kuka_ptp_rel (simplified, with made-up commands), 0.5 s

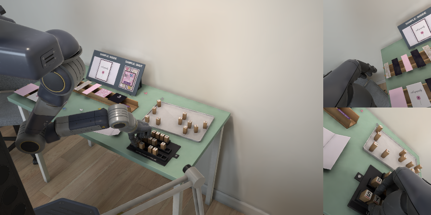R joints 83 -29 -20 126 19 -75 -53, 284 -336 35, 0 -1 -100, 97 -25 0, 5, tips 15 32 124, 16 59 126, 7 45 63, -10 42 56, -22 42 51. L joints 70 72 -52 111 65 -98 24, 455 330 321, 0 0 -100, -100 0 0, 96, tips 15 12 123, 21 -106 124, 4 -106 125, -13 -107 122, -28 -104 102. Torso joints 499. Base. Camera -504 -684 801, 78 25 -57, 30 -95 0

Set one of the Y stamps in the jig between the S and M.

R: PTP_REL {A1 0.04, A2 0.13, A3 -0.02, A4 -0.07, A5 0.03, A6 -0.04, A7 0.01}
R: GRIP(11.8)
R: SET_thumb({thumb_x -0.2, thumb_y -5.0, thumb_z 0.4})
R: SET_index({index_x -1.1, index_y 8.2, index_z 0.1})
R: SET_middle({middle_x 0.1, middle_y 0.3, middle_z 1.6})
R: SET_ring({ring_x 0.2, ring_y -0.6, ring_z 3.9})
R: SET_little({little_x -0.4, little_y -1.0, little_z 1.1})
